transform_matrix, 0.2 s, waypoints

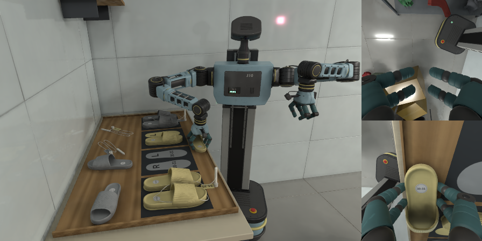R 360 -212 28, -18 -7 -98, 40 -92 0, 53, tips 19 -36 131, 19 34 131, -19 38 131, -19 -38 131. L 398 245 200, -1 0 -100, -94 -34 0, 23, tips 19 19 109, 19 -19 109, -19 -19 109, -19 19 109. Base. Camera 1460 -74 599, -91 -19 -37, -19 98 -3
right matrix: 0.899 0.401 -0.177 0.360 0.394 -0.916 -0.075 -0.212 -0.192 -0.002 -0.981 0.028; gripper: 0.053; thumb: 0.019 -0.036 0.131; index: 0.019 0.034 0.131; middle: -0.019 0.038 0.131; ring: -0.019 -0.038 0.131
left matrix: 0.345 -0.939 -0.006 0.398 -0.939 -0.345 0.002 0.245 -0.003 0.005 -1.000 0.200; gripper: 0.023; thumb: 0.019 0.019 0.109; index: 0.019 -0.019 0.109; middle: -0.019 -0.019 0.109; ring: -0.019 0.019 0.109
base: 0.000 0.000 0.000

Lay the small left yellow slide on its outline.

right matrix: 0.899 0.401 -0.178 0.360 0.394 -0.916 -0.076 -0.212 -0.193 -0.002 -0.981 0.028; gripper: 0.037; thumb: 0.019 -0.023 0.129; index: 0.019 0.014 0.127; middle: -0.019 0.017 0.127; ring: -0.019 -0.015 0.127
left matrix: 0.345 -0.939 -0.006 0.398 -0.939 -0.345 0.001 0.246 -0.002 0.005 -1.000 0.200; index: 0.019 -0.020 0.110; middle: -0.019 -0.018 0.109; ring: -0.019 0.018 0.109
